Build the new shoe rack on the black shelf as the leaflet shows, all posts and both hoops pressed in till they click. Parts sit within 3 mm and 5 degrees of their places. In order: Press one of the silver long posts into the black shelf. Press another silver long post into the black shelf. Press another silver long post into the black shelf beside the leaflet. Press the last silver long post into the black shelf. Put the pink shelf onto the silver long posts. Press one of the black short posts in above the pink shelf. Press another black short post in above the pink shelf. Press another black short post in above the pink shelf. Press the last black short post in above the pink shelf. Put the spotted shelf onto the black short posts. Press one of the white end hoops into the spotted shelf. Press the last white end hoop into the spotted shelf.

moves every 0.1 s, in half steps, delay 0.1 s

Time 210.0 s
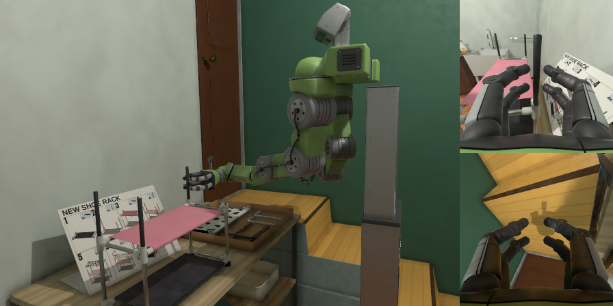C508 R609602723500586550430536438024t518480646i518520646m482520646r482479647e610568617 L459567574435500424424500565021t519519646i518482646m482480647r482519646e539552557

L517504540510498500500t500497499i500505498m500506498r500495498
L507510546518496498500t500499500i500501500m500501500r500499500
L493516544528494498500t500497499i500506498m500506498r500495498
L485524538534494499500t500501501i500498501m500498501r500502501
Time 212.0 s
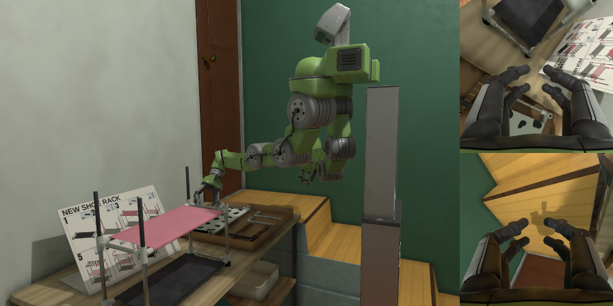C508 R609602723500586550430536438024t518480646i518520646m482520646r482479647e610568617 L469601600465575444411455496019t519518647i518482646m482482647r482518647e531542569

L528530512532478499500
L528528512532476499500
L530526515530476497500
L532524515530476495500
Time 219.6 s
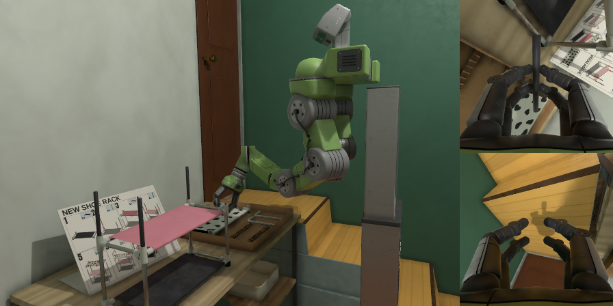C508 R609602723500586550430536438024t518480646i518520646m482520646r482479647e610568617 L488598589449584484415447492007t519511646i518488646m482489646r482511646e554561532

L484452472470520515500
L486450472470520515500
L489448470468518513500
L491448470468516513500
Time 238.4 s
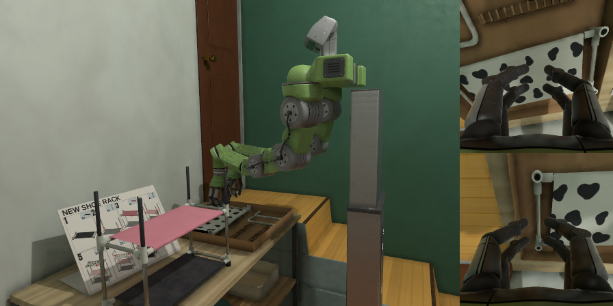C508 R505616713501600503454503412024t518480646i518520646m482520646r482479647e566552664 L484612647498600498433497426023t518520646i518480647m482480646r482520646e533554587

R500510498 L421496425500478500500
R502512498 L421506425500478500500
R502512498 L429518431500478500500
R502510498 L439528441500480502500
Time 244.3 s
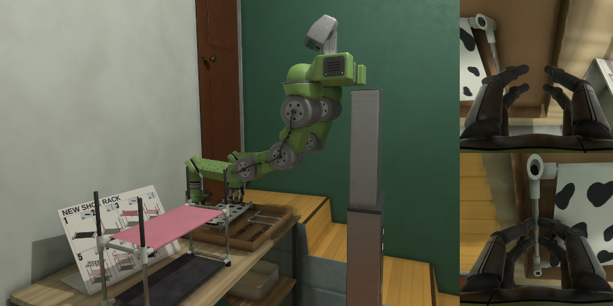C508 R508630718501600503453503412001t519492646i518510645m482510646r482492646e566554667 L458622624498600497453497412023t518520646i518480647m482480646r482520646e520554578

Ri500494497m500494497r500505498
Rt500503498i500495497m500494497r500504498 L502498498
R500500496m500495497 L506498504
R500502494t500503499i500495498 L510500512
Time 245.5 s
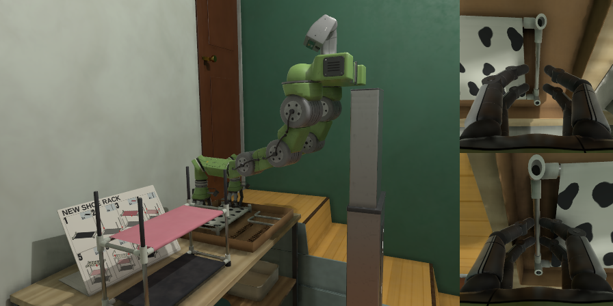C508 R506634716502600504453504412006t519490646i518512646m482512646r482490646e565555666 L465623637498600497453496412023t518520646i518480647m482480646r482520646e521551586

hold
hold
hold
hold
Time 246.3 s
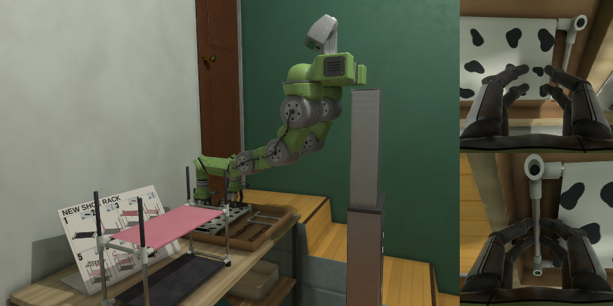C508 R506635716501600504453504412008t519489647i518513645m482513646r482489647e565555667 L465624639498600497453496412023t518520646i518480647m482480646r482520646e521551587

Rt500500499i500499500m500499500r500501500 L490500480t500492497i500512496m500512496r500488496
Rt500499500i500501500m500501500r500499500 L481502464t500498500i500502500m500501500r500498500
R504506494t500498500i500502500m500502500r500498500 L475502450t500494498i500509497m500509497r500491497
Rr500498500 L471502443t500486495i500520491m500520492r500480491
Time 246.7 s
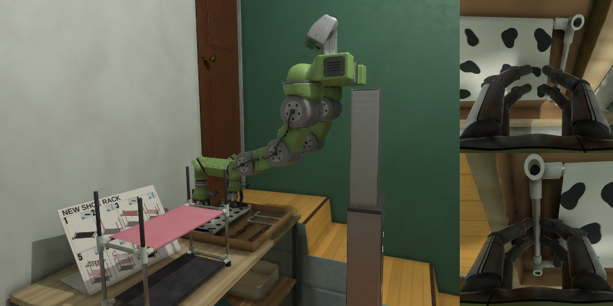C508 R506635716501600503453503412009t519488647i518513646m482513646r482489647e565555667 L463624635498600497453496412012t518515645i518487645m482486644r482513645e520551585

L473504444t500499500i500502500m500502500r500498500
R504506496500500498500i500502500r500498500 L479502456t500505503i500492504m500493504r500508504
Rm500502500 L486500472i500487505m500490504
Ri500502500 L494500486
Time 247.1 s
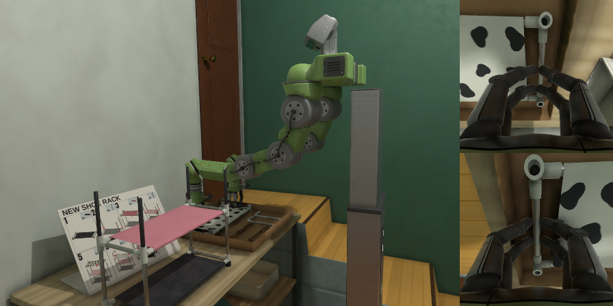C508 R506635715501600503453503412011t519487647i518514645m482514646r482487647e565555667 L457625625498600497453497412005t518512645i518491644m482490644r482509644e519554579

hold
Lt500501500i500499500r500501500
Ri500502501m500502501
Rr500498501
Rr500497501
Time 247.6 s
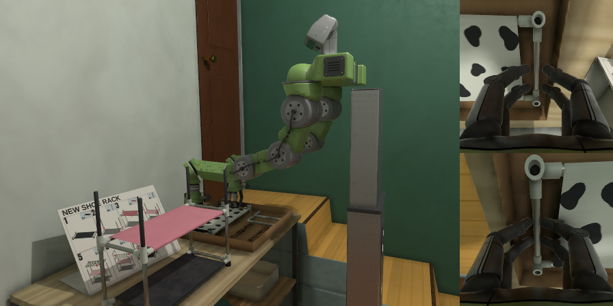C508 R506635715501600503453504412012t519487647i518515645m482515646r482487646e564555667 L457625623498600497453496412018t518517647i518483647m482483646r482517647e519554578

R506502496502500498500 L502502498498500500500t500498499i500502499m500502499r500497499
R504502496506500496500 L502510498494498502500t500493498i500509497m500509497r500490497
R502500496508500496500 L502520498492498504500t500498499i500503499m500503499r500496499
R500500496510502494500 L502526498490500506500t500493498i500510497m500509497r500490496
R500500496510502494500r500499500 L502528496492500506500t500503501i500497502m500496502r500505501
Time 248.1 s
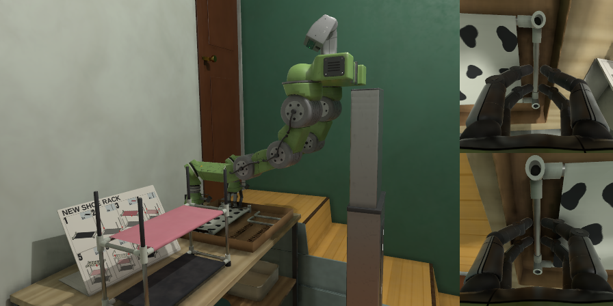C508 R506635715503600507453507412013t519487647i518515645m482515646r482486647e564555665 L457627623497600493453493412008t518513645i518488645m482489645r482511645e519554580

R502504496m500501500r500501500 L502526496496500504500i500496502r500505502
R502506496 L502522498498500502500
R502508496 L502520500
R504510498 L502518498
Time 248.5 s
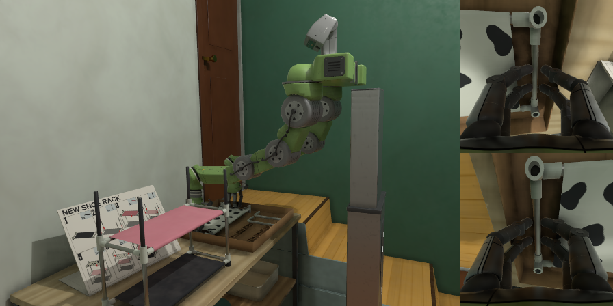C508 R505635715505599511453512413012t519487647i518515645m482515646r482485647e564556664 L457633623495599489454488412013t518515646i518486646m482486646r482514646e518554581

L502516498r500502500
L502514496r500503500
R504508496
hold
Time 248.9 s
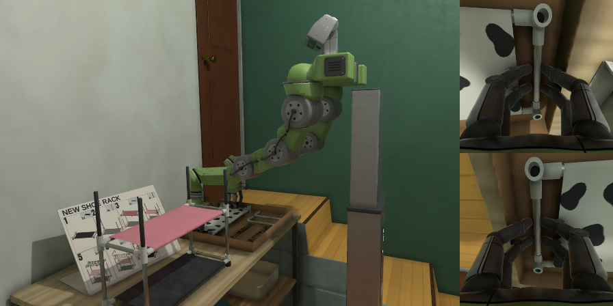C508 R506635715505599510453511413013t519487647i518515645m482515646r482486647e564556664 L457635623494599489454487412014t518516646i518485646m482485646r482514646e518554582

Lr500503501
hold
R502504496500500498500 L502508494502500496500t500498499i500503499m500503499r500499500
R502502498496500500500 L500506494506500494500t500495498i500508497m500507497r500494498
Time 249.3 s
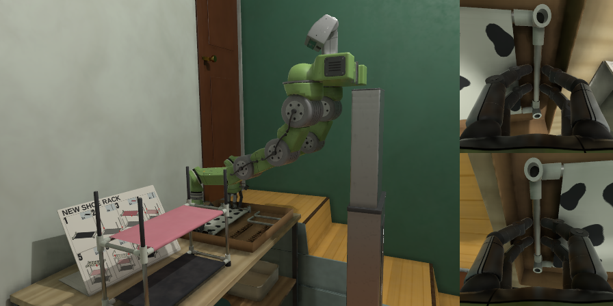C508 R506635715505599511453512413012t519487647i518515645m482515646r482486647e564556664 L457635623493599489454487412014t518516646i518486646m482486646r482514646e518554582

R502498498492500504500m500501501 L500502492510500494500t500495498m500507497
R502492498488500506500 L498494492514500492500t500496499m500506498r500494498
R504490498488500506500r500499500 L500492492514500492500r500495498
R504492500490500506500i500499500m500499500 L500496492510500494500
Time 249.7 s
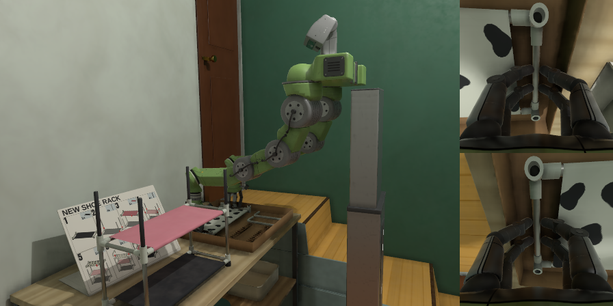C508 R505635715503600505453506412013t519487647i518516646m482516647r482487647e564555666 L456635623497600495453494412007t518512645i518489645m482489645r482511645e518555580

R502498500i500497500m500498500 L500502492506500496500
R502504500i500496499m500498499r500498500 L500508494r500497499
R502508498i500496499m500498499 L502512494t500499500
R502508500i500496499m500498499 L502514494r500499500
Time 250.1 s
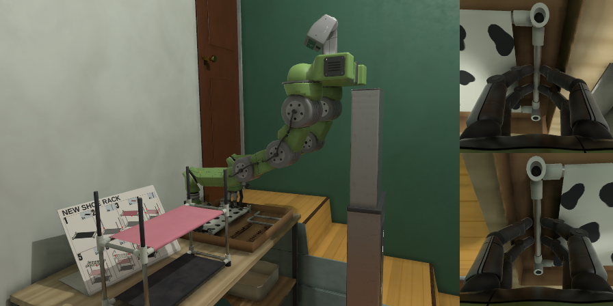C508 R505634715500600501453500412012t519487647i518515646m482515647r482488646e564555667 L456634623499600500453500412007t518511645i518489645m482489645r482510644e517555578

R502508500r500496501 L502516494i500504499
Ri500496500m500498500 Li500503499m500503499
Rt500503500i500502501m500501500r500497501 Li500504499m500505499
R502506500t500505500 Li500506498m500506498
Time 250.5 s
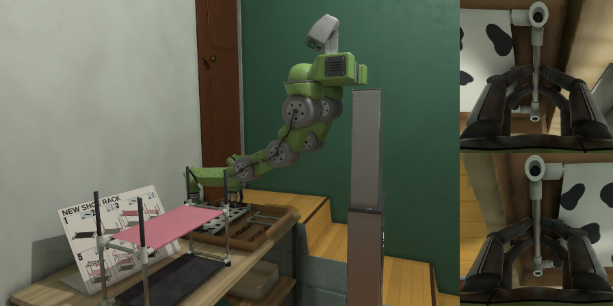C508 R505635715500600501453501412011t519487647i518513646m482514646r482488646e564555667 L456634623498600500453499412007t518512645i518488645m482488645r482511645e517555578

Rt500505500i500503501r500498501
Rt500501499i500499500m500499500r500499500
Rt500503498i500493498m500492498r500504499
Rt500505497i500489496m500490496r500505498 Li500505498
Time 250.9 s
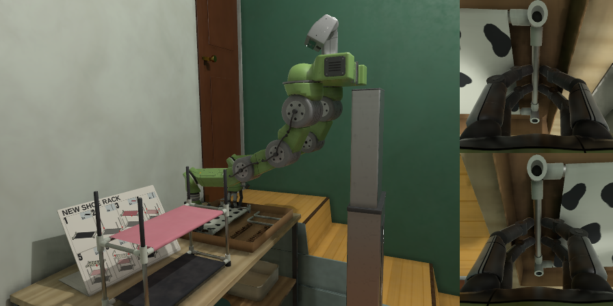C508 R505635715500600501453501412010t519490647i518516647m482516646r482490645e564555667 L456635623499600500453499412007t518511645i518488645m482488645r482510645e517555578

Rt500505498i500491497m500490497
Rm500492497 Lt500498499i500506498
Lm500506498
hold
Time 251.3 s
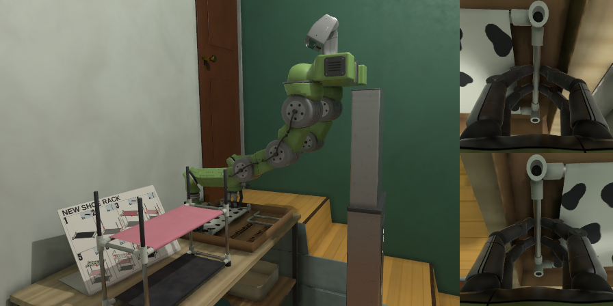C508 R505635715500600500453500412008t519490646i518514646m482514646r482490645e564555668 L456635623499600500453500412008t518512645i518488645m482488645r482511645e517555578

hold
R502506498 L502510492
L504510494m500507498
R502506496 L504510496m500506498
R500506494 L506510498m500507497r500497499
L506510498m500506498
L504508498i500504499
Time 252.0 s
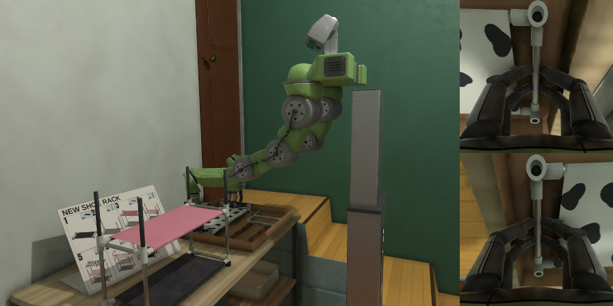C508 R505635715500600500453500412007t519490646i518514646m482514646r482490645e564555668 L456635624499600500453500412007t518512645i518489645m482489645r482512645e517555578

Lr500496499
L504508496m500504499
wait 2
Rt500513494i500480491m500481491r500517492 Lt500489495i500516493m500516493r500483493
Rt500524486i500465478m500465479r500532480 Lt500477487i500531481m500531481r500468480
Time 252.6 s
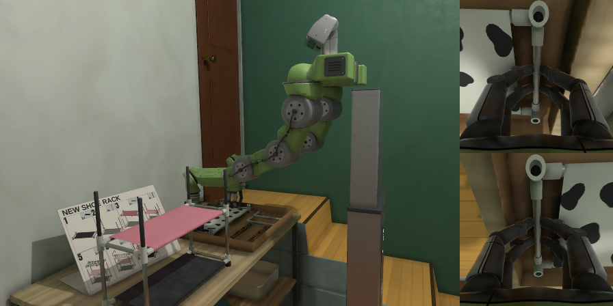C508 R505635715500600500453500412007t519490646i518513646m482513646r482490645e564554668 L457635624500600500453500412007t518512645i518489645m482489645r482512646e517555579

R502504496t500533477i500454465m500455466r500543466 Lt500469480i500542468m500542468r500457468
R502502496 L502504494
R504498498i500455465m500455466 L500498492m500541468r500461470
R506492502r500541467 L498492490t500473482i500542468r500461471
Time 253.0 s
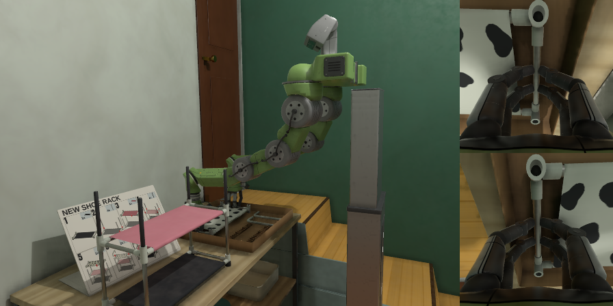C508 R505635714499600499453499412004t519492645i518512645m482512645r482492644e564555667 L457635625500600500453500412001t518508643i518490644m482490644r482508644e517555579

R506482506t500531479 L496484490m500542467r500462471
R506474506 L498472492
R506464506 L498462492
R508458506 L498456492
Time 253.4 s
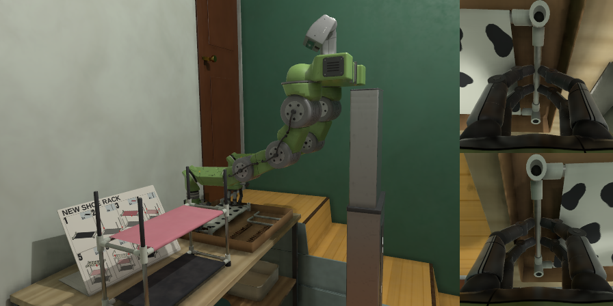C508 R505632715500600499453499412005t519492645i518512645m482513645r482492644e565554667 L456632623500600500453500412001t518508643i518490644m482490644r482508644e518555578

R506450506 L498450492
R504450504 L498450492
R504458504 L498458494
R504470504502500498500 L498470494
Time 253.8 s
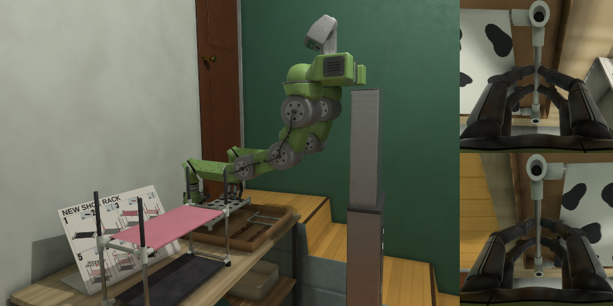C508 R506622716499600500453499412005t519492645i518513645m482513645r482492644e566553667 L456623623500600500453500412002t518508643i518490644m482490644r482508644e519554577

R504484502 L498484494
R502492502
hold
hold
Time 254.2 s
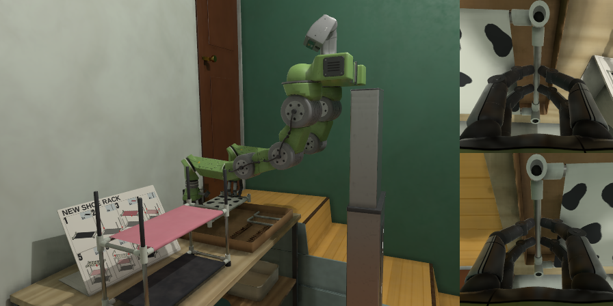C508 R506620716500600499453499412005t519492645i518513645m482513645r482492644e566552667 L456620623500600500453500412002t518508644i518490644m482490644r482508644e518552577

hold
R504486502e498484502 L502486494e498492500
R504470502e498470502 L502468494e498480500
R504456502e498462502 L500456496e496468502
R504456500e496466502 L500458496e496464502
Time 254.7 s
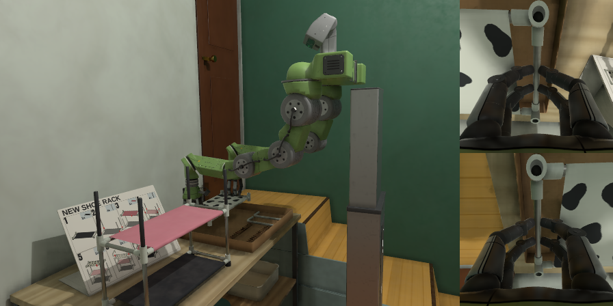C508 R506617716500600499453499412005t519492645i518513645m482513645r482492644e566549667 L456618623500600500453500412003t518509644i518490645m482490644r482509644e519551577

R504462500e496468502 L500462496e496466502
R504468500e496468502 L500468494e496470502
R502470502e496468504 L500468496e496468502
R502472502e496468502 L500472496e496468502
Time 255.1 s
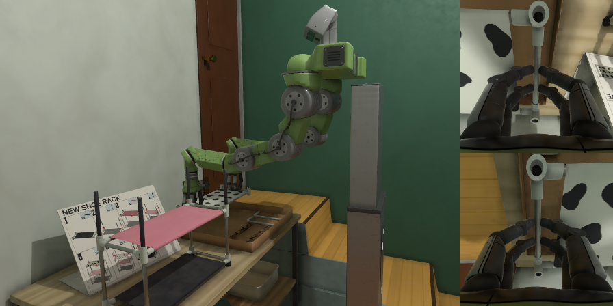C508 R506610716500600500453500412005t519492645i518513645m482513645r482492644e566542667 L456610623500600500453500412004t518509644i518490645m482489644r482509644e518544577

R502480502e496470502 L500480496e496472502
R504492500
hold
hold
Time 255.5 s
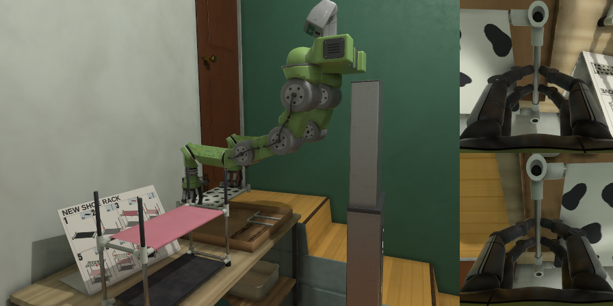C508 R506606716500600499453499412005t519492645i518513645m482513645r482492644e566537667 L456606623500600500453500412005t518510644i518489645m482489645r482510645e518539577

L500496496
L500494496i500544465r500459469
R502486502 L500486496
R500472502 L498472498i500543466
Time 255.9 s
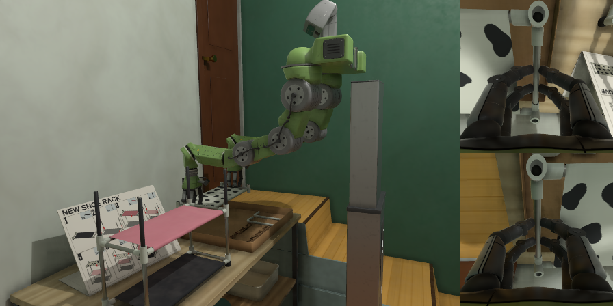C508 R506606716500600499453499412005t519492645i518513645m482513645r482492644e566537667 L456606623500600500453500412005t518510644i518489645m482489645r482510645e518539577

R496448504 L494450500
R492426506 L488426502
R488406508t500530480i500454463m500455465r500541468 L484404502
R486394506 L482392500
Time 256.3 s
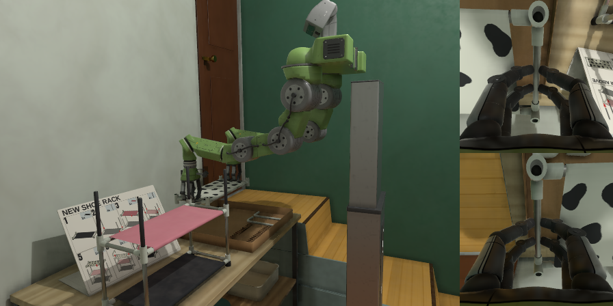C508 R504595717500600500453500412005t519492645i518513645m482513645r482492644e565534668 L454595624500600500453500412005t518510644i518489645m482489645r482510645e517536578

R482390498 L478390492
R478392486 L476392482
R474394472 L471394467
R471398459 L467398455
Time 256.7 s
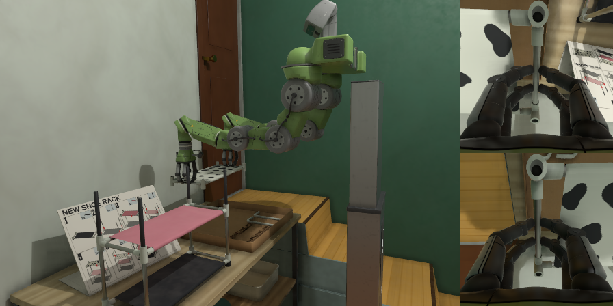C508 R500574716500600500453500412004t519492645i518512645m482512645r482492644e562524669 L450574623500600500453500412004t518510644i518489645m482489645r482510645e514525579

R469400453 L463400449
R469400451 L463398447
R469400451500502500500e472424486 L463398447e478456494
R469402453 L465400447498502500500
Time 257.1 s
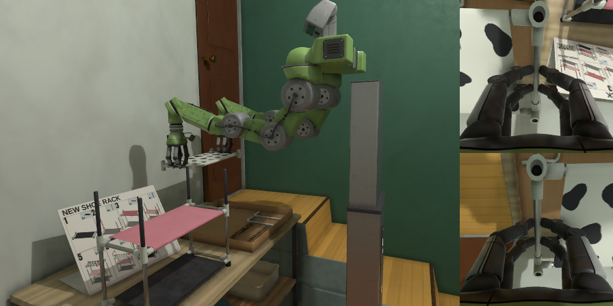C508 R493554706500600500452500412005t519492645i518512645m482512645r482492644e557512666 L442554613500600500453500412005t518510644i518489645m482489645r482510645e508512576

R469402451 L463402447
R471406447 L465404443
R471420439e464456479 L467418435
R471434427 L465432423
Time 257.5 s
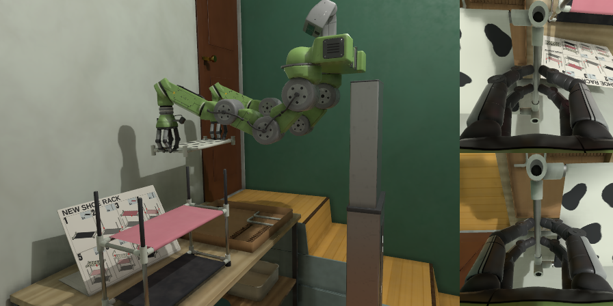C508 R485535696500600500452500412005t519492645i518512645m482512645r482492644e552497662 L434535603500600500452500412005t518510644i518489645m482489645r482510645e502499573

R473456414500502500500 L466454409
R474470402 L466468399500502500500
R476484396 L470482393
R476488394 L472486389
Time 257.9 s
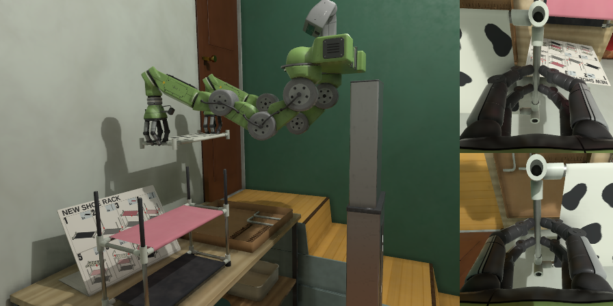C508 R479527677500600499451499413005t519492645i518513645m482512645r482492645e548492654 L426527585501600500451500413005t518510644i518489645m482489645r482510645e497490565

R480494394500502500500 L474492390498500502500
R484498394 L476494390498502502500
R486500394 L480498392
R488502394 L482500390
